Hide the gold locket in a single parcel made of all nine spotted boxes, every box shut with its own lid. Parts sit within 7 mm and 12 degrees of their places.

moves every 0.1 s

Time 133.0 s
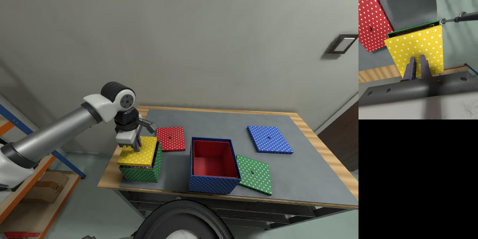C544 R462604320500600500493500400012e415555244

R507511499500501500500
R503516500
R500518500
R500517500
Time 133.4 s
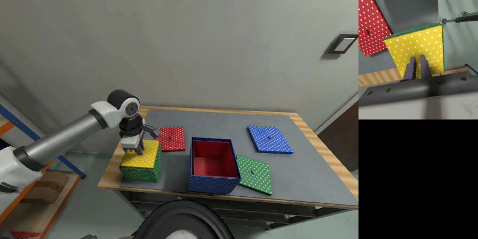C544 R463611320500600500493500400012e414557245

R499513499
R498509498
R498506497
R499504498500500500540
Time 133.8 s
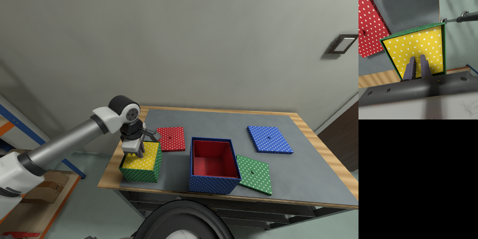C544 R463614320500600500493500400013e414559244

R499502499500500500540
R499501500499500500540
R500501500499500500540
R500500500500500500540
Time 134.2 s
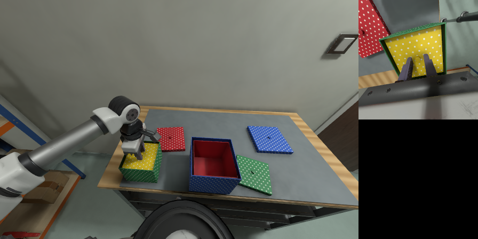C544 R463614319500600500492500400035e414560244

R500499500500500500540
R500500500500500500540
R500500500500500501540
R500500500500500500540
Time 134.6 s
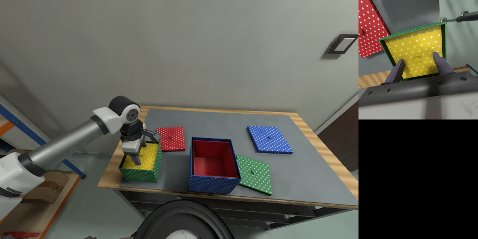C544 R463614319500600500493500400078e414560244

R500500500500500500540
hold
R500500500
hold
hold
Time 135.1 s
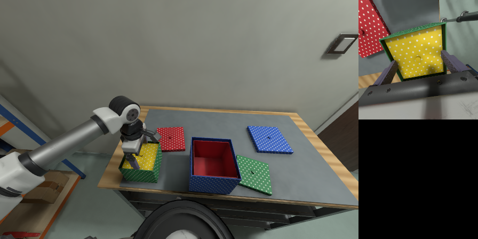C544 R463614319500600500493500400108e414559244

hold
R503485500
R507470500
R514455501
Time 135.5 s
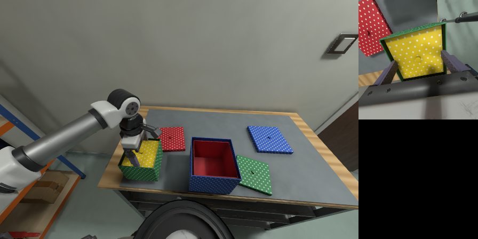C544 R465607319500600500493500400108e414557244

R521449502
R526446502
R528447502
R531449501500499500500
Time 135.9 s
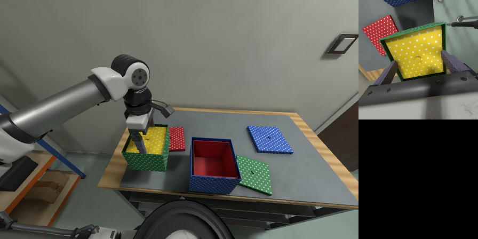C544 R476585320500600500493500400108e418545251

R535452501e510482531
R542461500e509492542
R549472499e511496550
R555484497e517493551
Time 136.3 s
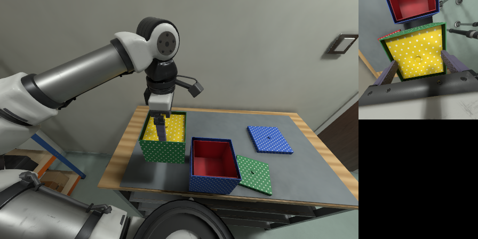C544 R494571320500600499493499400108e423539266

R558492496501500500500e522485544
R559497493e527479538
R559498492e530486545
R557500490e532498553
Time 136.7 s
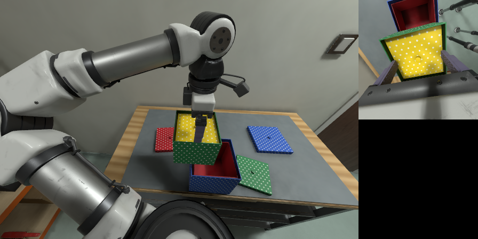C544 R518570317500600500493500400108e433533285

R552502490e533503552
R540506491e528505541
R528507493e520502525
R514505496e510501511
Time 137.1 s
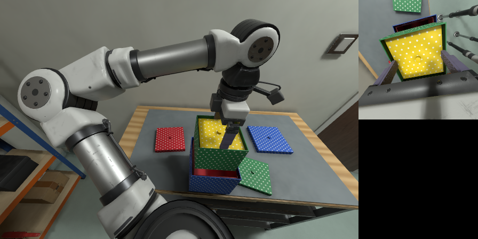C544 R533573313500600500493500400108e445534302

hold
hold
hold
R501503499
